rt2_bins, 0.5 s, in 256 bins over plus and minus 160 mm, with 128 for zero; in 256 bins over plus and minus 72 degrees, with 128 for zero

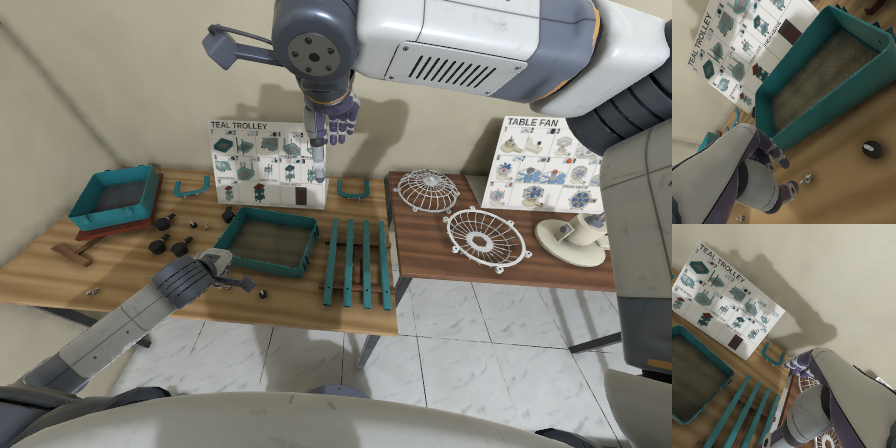R 479 56 397, 0 0 -100, 100 0 0, 96, tips 15 -12 123, 21 106 124, 4 106 125, -13 107 122, -28 104 102. L 386 333 66, -2 27 -96, -100 -9 0, 8, tips 15 -31 124, 16 -64 125, 6 -43 74, -10 -40 66, -22 -39 59. Base. Head 5 49. Camera 127 6 620, 65 5 -76, 8 -100 0

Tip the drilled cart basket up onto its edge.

0 128 128 128 128 128 128 0 128 128 128 128 128 128 128 128 128 128 128 128 128 128 128 128 128 140 128 128 128 235 128 128 128 128 128 128 128 128 128 128 128 128 128 128 128 128 128 128 128 128
